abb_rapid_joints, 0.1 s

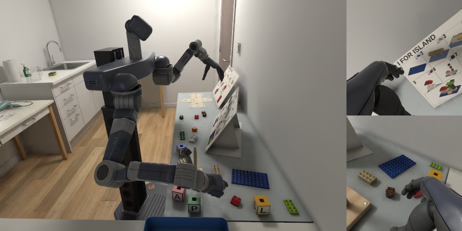R joints 80 50 -71 85 88 -81 -23, 444 -306 76, -21 41 -89, 89 45 0, 68, tips 15 5 124, 23 88 126, 6 88 125, -10 40 66, -21 39 59. L joints 93 80 -43 113 88 -101 13, 354 401 321, 0 0 -100, -100 0 0, 96, tips 15 12 123, 21 -106 124, 4 -106 125, -13 -107 122, -28 -104 102. Torso joints 519. Base. Camera 528 -925 688, -30 86 -42, 95 30 -6
T_ROB_R: MoveAbsJ [80.2,50.0,-70.8,85.1,87.7,-81.1,-23.5], vmax, fine, tool0;
T_ROB_R: g_MoveTo 67.9;
T_ROB_R: Set_thumb [15.2,5.3,124.5];
T_ROB_R: Set_index [23.5,88.1,125.6];
T_ROB_R: Set_middle [6.0,88.2,125.3];
T_ROB_R: Set_ring [-10.0,40.2,66.4];
T_ROB_R: Set_little [-21.4,38.8,59.4];
T_ROB_L: MoveAbsJ [93.3,79.9,-43.3,112.5,88.0,-101.2,13.0], vmax, fine, tool0;
T_ROB_L: g_MoveTo 96.0;
T_ROB_L: Set_thumb [15.1,12.1,123.1];
T_ROB_L: Set_index [21.1,-105.7,124.2];
T_ROB_L: Set_middle [4.0,-106.2,125.3];
T_ROB_L: Set_ring [-12.5,-106.9,121.6];
T_ROB_L: Set_little [-28.1,-104.4,102.2];
Set_torso [519.3];
Set_base [0.0,0.0,0.0];

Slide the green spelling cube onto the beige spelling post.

T_ROB_R: MoveAbsJ [75.2,53.7,-69.2,77.5,93.2,-88.3,-36.1], vmax, fine, tool0;
T_ROB_R: g_MoveTo 68.3;
T_ROB_R: Set_thumb [15.3,5.0,124.5];
T_ROB_R: Set_index [23.4,87.8,125.6];
T_ROB_R: Set_ring [-10.1,40.3,66.9];
T_ROB_R: Set_little [-20.7,38.8,59.5];
Set_base [0.0,-0.2,0.0];
